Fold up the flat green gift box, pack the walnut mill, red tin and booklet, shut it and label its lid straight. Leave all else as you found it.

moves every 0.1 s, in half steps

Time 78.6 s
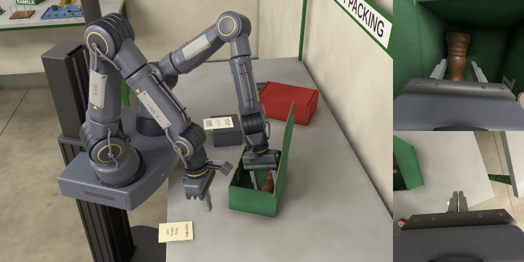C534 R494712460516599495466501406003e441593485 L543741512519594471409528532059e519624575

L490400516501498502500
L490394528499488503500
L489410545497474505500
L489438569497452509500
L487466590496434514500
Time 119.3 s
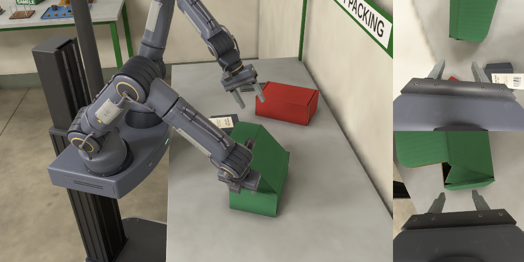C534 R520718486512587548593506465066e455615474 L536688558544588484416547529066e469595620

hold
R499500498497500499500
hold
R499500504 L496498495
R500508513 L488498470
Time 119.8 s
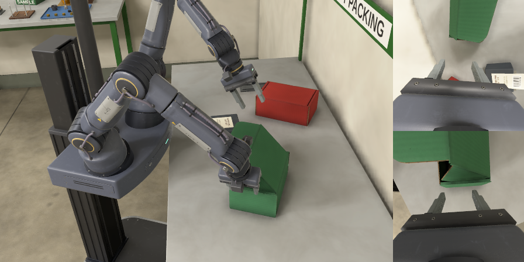C534 R521718485515589543595500468066e455614475 L536688558544588484416547529066e469595620

R503518522500502500500 L478500440
R505526530 L471502417
R506526532500502500500 L467500405500502500500
R505524522 L467500404
R502520512 L465502406
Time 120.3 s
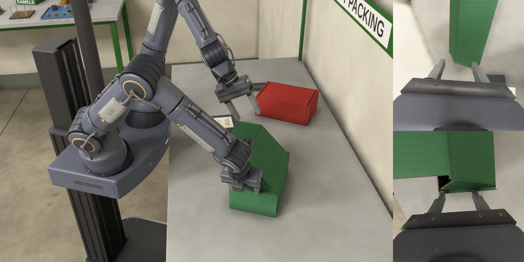C534 R523724492515589543594500466066e459616476 L529688537544588484417547530066e475596608

R499516504 L469506416
R499512503 L474510426
R498514501 L478518440
R498518501 L481526456
L481546479
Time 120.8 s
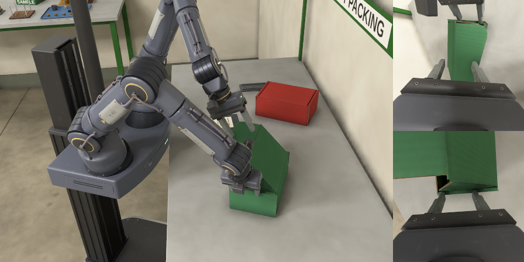C534 R523726492516589543594500466066e460618475 L523692519544588484417547529066e479599593

L480564498
L487570504
L500562500
L511548496
L521530493
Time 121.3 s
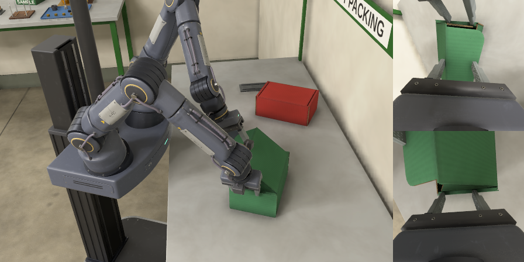C534 R523726492516588544594500466066e460618475 L521708518544588484417547530066e481603583

L529516491501500502500
L533510491501500504500
L533508491502500506500
L531508492502500506500
L525518494502500506500
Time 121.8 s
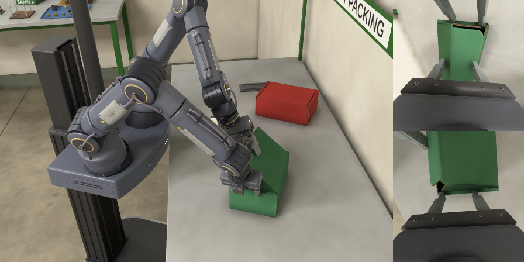C534 R523726492516588544594500466066e460618475 L528711516540590485415543530066e487607581

L516526497501500504500
L504528501499500498500
L497526503498500492500
L490524503497500490500
L489522504498500492500
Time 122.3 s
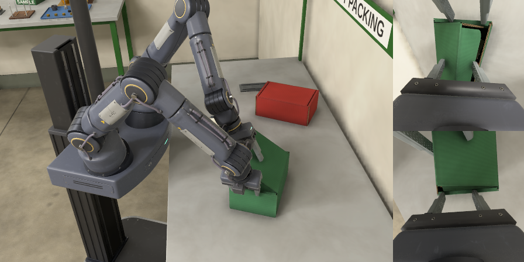C534 R523726492516588544594500466066e460618475 L529717516542589485416545530067e488609577

L492514502
L496506501499500498500
hold
hold
L487506506501500504519
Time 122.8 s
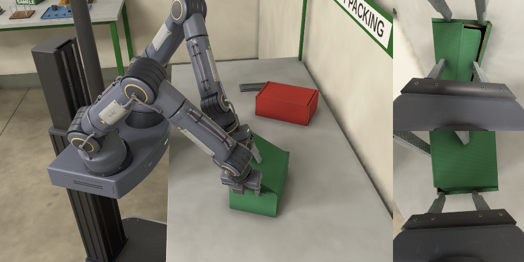C534 R523726492516588544594500466066e460618475 L529719516545588484417547529067e486609575

L478510509502500506533
L474512510504500511500
L476508510505500515500
R497508499 L482504508507500521500
R497496497e502494512 L487500504507500523500
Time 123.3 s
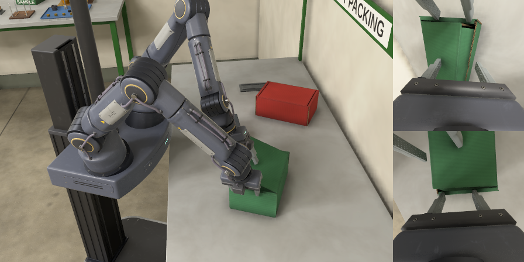C534 R523726492516588544594500466066e460618475 L524721518535593487413537531091e489610578

R495486491e495488510 L489502504510500524500
R491472486e487484504 L487504504510500526500
R483458468e475480495 L487508506509500529500
R481452454e470480491 L489514506509502529500
R486466464 L491518505508502525500
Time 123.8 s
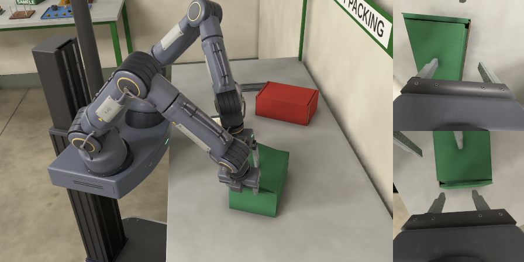C534 R521718486515589543594500466066e455613475 L521722518513599495407514534100e498616582

R494486487 L492520502507500521500
L496518501506500517500
L497514503504500513500
L499508503
hold
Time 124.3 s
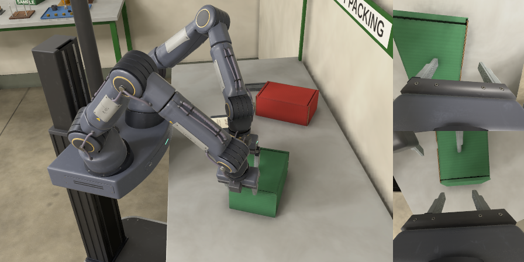C534 R520717484515589543594500466066e454613475 L521725519500600499406500534100e503622581

hold
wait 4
R501500502
hold
hold
hold
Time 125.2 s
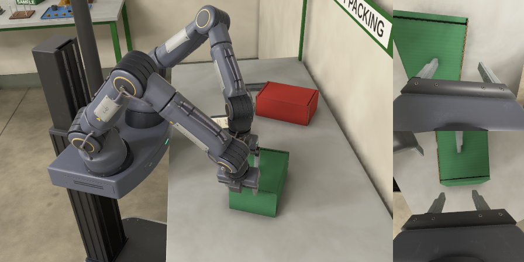C534 R520717484515589543594500466066e454613475 L521726519500600499406500534100e503622581

R481484481499512503500 L499480503
R462472460497528505500 L500458506500496500500
R443474453496550508500 L503448522499486498500
R433488463494566513500 L508456544497472499500
R429494468492578515500 L520468575495450497500
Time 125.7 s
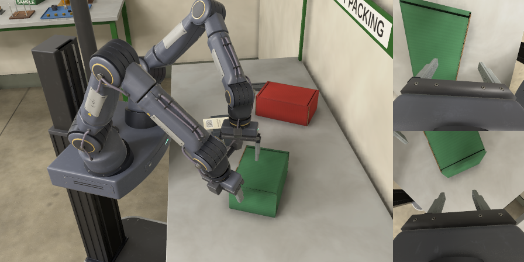C534 R510713475523591534578504438066e443606476 L522717523500600499403501525100e500616587

R429496470492580515500 L528482600492432496500
R426496467493584517500e457464543 L531490614492420496500
R424496468493584517500e465468549 L529492615491418497500
R424496468493582517500 L531492614490416495500
R423498468493582517500 L531492614492416494500
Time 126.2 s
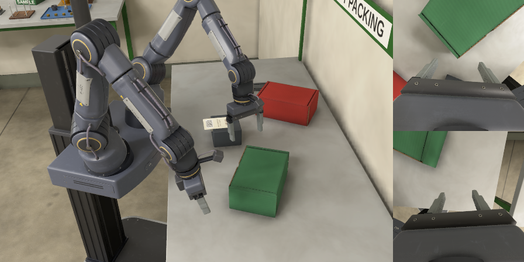C534 R489712466525597507509505401066e432596487 L530714553508599493413503451100e492606605

R420498467491582518500 L531492616492416496500
R426496471492572515500 L531492614492418496500
R452496482494546508500 L531492616492420494500
L527492609492428496500
R497500499499504503500 L516494570495454497500
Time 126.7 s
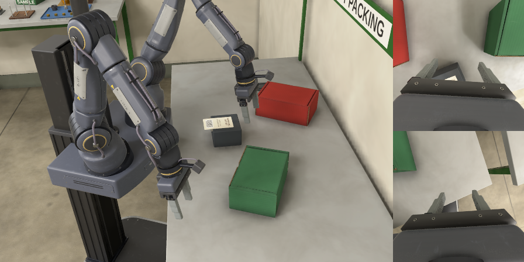C534 R477712461517598494467500406066e428593496 L538712582516599494465500406100e482601616

L507496527
L501498502
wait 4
L497498499
hold
L497500499
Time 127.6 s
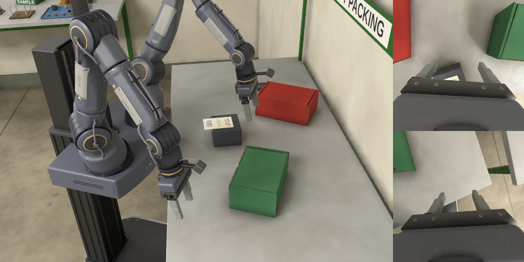C534 R478712461516598494466500406066e429593496 L539712582516598494467500406100e481600617

hold
hold
L498498501 B499497504
B497489516
B494478533
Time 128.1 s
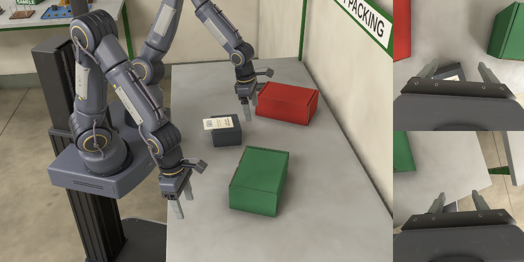C534 R479712461516598494468499405066e429593495 L538712584516598494468500405100e479600617

B491466549
B490457562
B489452569
B489452570
B489454567
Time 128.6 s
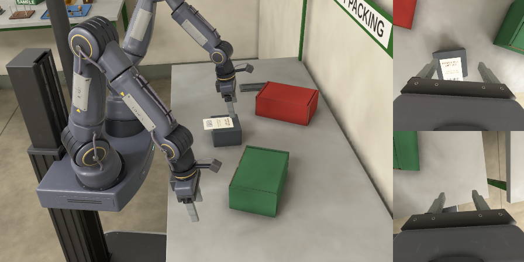C534 R488712459517598498489500401066e433593482 L519712591517598498489500401100e455600612

B490460559
R498498501 B492468547
B495479531
hold
hold
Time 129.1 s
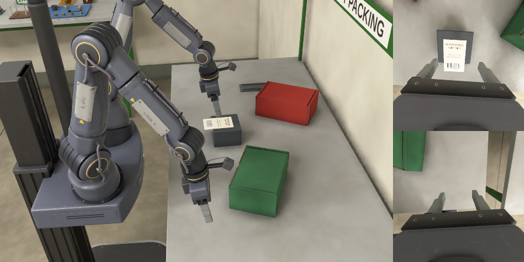C534 R494712458517598500503500400066e436593474 L507712593517598501503500400100e441600605

hold
hold
hold
hold
hold
